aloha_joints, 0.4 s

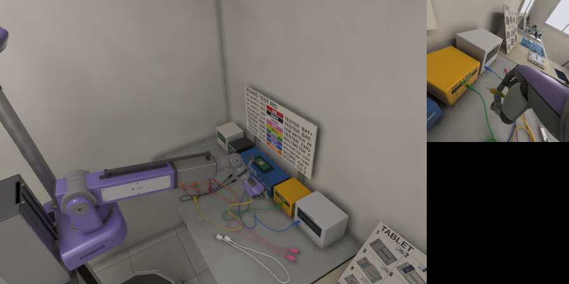R joints 7 78 160 -40 -63 102, 745 -191 127, 29 0 -96, 0 -100 0, 0, tips 18 38 104, 19 57 104, 7 33 70, -8 28 65, -17 31 57. Torso joints 697. Base. Camera 169 -889 1098, 37 73 -57, 84 -52 -12
[0.127, 1.362, 0.160, -0.695, -1.094, 1.783, 0.00, 0.018, 0.038, 0.104, 0.019, 0.057, 0.104, 0.007, 0.033, 0.070, -0.008, 0.028, 0.065, -0.017, 0.031, 0.057, 0.697, 0.000, 0.000, 0.000]

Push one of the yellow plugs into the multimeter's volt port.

[0.094, 1.263, 0.231, -0.731, -1.087, 1.905, 0.00, 0.020, 0.059, 0.083, 0.023, 0.041, 0.094, 0.007, 0.032, 0.070, -0.008, 0.029, 0.064, -0.016, 0.031, 0.057, 0.697, 0.000, 0.000, 0.000]
